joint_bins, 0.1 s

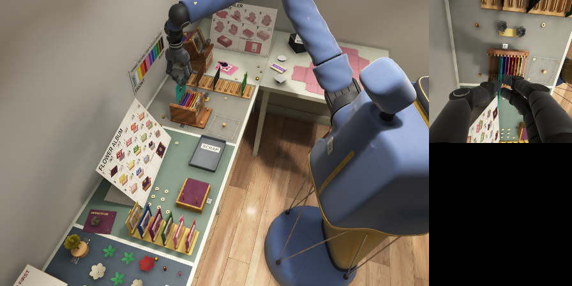R joints -33 136 25 95 -66 40 -33, 750 -504 225, -3 9 -100, -94 33 6, 0, tips 0 -10 175, 15 9 177, -15 8 178. Torso joints 547. Base. Camera 626 655 1204, -2 -62 -78, -100 3 1

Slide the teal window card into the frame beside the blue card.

129 127 128 130 129 125 128 0 128 128 128 128 128 128 128 128 128 128 128 128 128
